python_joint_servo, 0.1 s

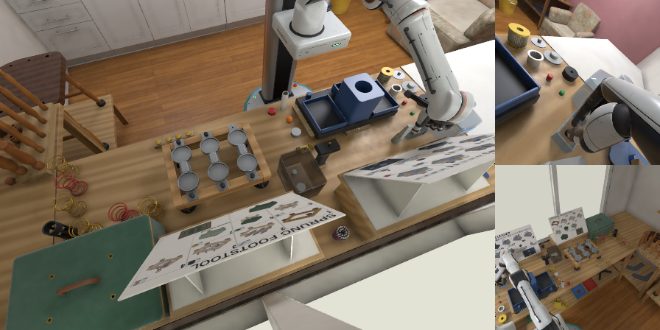R joints -5 63 52 11 94 -144, 717 196 37, -2 5 -100, -30 95 5, 0, tips 22 54 176, 23 80 178, 9 62 105, -14 57 94, -31 55 84. Torso joints 515. Base. Camera 1019 -625 798, -44 13 -89, 33 94 -2
arm.servo_j([-0.087, 1.105, 0.900, 0.199, 1.642, -2.507])
arm.gripper.move(0.000)
arm.move_thumb(0.022, 0.054, 0.176)
arm.move_index(0.023, 0.080, 0.178)
arm.move_middle(0.009, 0.062, 0.105)
arm.move_ring(-0.014, 0.057, 0.094)
arm.move_little(-0.031, 0.055, 0.084)
torso.move(0.515)
base.move(0.000, 0.000, 0.000)

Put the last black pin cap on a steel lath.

arm.servo_j([-0.082, 1.117, 0.884, 0.194, 1.651, -2.511])
arm.move_thumb(0.022, 0.052, 0.177)
arm.move_index(0.023, 0.081, 0.178)
arm.move_middle(0.009, 0.062, 0.106)
arm.move_ring(-0.014, 0.057, 0.093)
arm.move_little(-0.030, 0.055, 0.084)
